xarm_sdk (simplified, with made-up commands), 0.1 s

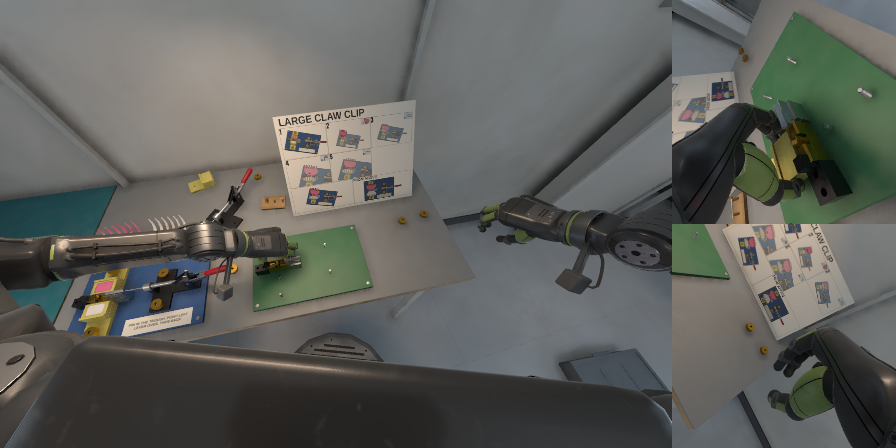R 390 -328 178, 28 -9 -96, 69 71 13, 23, tips 15 28 125, 24 66 125, 6 66 125, -10 40 66, -21 39 59. L 363 195 32, 32 10 -94, -27 96 1, 49, tips 15 -13 124, 24 -77 125, 6 -77 125, -10 -43 56, -22 -42 51. Base. Head 5 56. Camera 92 6 610, 56 5 -83, 9 -100 0
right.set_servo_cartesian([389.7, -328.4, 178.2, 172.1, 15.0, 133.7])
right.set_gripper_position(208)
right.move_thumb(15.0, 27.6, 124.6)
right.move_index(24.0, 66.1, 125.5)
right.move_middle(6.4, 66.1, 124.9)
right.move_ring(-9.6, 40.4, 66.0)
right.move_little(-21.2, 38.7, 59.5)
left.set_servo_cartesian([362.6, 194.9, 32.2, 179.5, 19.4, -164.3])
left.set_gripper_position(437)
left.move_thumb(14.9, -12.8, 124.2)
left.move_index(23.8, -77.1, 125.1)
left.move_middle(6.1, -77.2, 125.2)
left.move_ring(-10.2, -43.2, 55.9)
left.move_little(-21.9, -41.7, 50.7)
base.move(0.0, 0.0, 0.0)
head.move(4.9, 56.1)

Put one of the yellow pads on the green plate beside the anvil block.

right.set_gripper_position(437)
right.move_thumb(15.0, 9.6, 124.6)
right.move_index(24.0, 83.6, 125.5)
right.move_middle(6.4, 83.6, 125.9)
right.move_ring(-9.6, 40.2, 65.3)
right.move_little(-21.0, 38.6, 59.4)
left.set_servo_cartesian([363.0, 194.9, 32.2, 179.5, 19.5, -164.3])
left.set_gripper_position(308)
left.move_thumb(14.4, -16.3, 124.2)
left.move_index(23.8, -75.1, 125.1)
left.move_middle(6.1, -75.2, 125.2)
left.move_ring(-10.3, -43.5, 55.8)
left.move_little(-21.4, -41.7, 50.6)
base.move(0.2, 0.0, 0.0)
